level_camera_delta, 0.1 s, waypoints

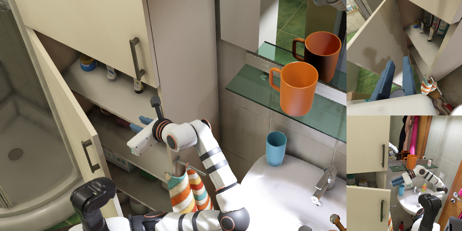R -209 1311 1067, -60 44 67, 73 -6 68, 26. Camera 2631, -7 77 64, 100 9 0

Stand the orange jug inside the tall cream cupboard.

R530494517500520498499
